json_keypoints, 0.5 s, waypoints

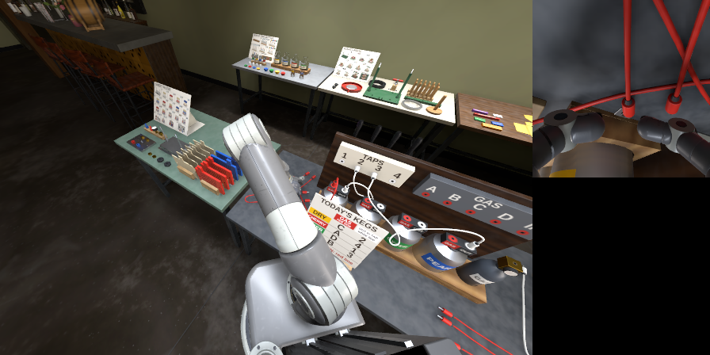R 521 -155 817, -10 -49 -87, 97 -26 3, 28, tips 0 -27 158, 30 125 157, 0 25 160, -30 125 157. Base. Camera 15 142 1669, 62 -12 -77, -19 -98 0
{"arm": {"points": [533.2, -96.1, 921.3, 497.5, -148.3, 816.4, 544.3, -160.9, 818.0], "thumb": [0.0, -27.0, 157.6], "index": [30.3, 124.6, 157.1], "middle": [0.0, 24.8, 159.6], "ring": [-30.3, 124.7, 156.7]}, "base": [0.0, 0.0, 0.000]}

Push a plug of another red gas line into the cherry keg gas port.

{"arm": {"points": [537.4, -114.7, 908.7, 497.5, -163.4, 803.4, 544.2, -181.7, 806.2], "thumb": [0.0, -28.0, 157.6], "index": [30.3, 124.7, 157.3], "middle": [0.0, 25.8, 159.6]}}
